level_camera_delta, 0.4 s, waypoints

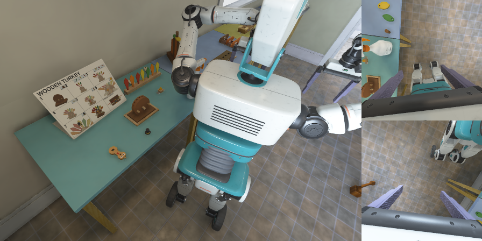R 710 516 655, 0 100 0, -91 0 40, 128. L 341 489 742, 0 100 0, 91 0 -40, 128. Base. Camera 820, 6 75 66, 100 -7 0

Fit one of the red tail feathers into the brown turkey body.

R500500499 L500500499 B598500501
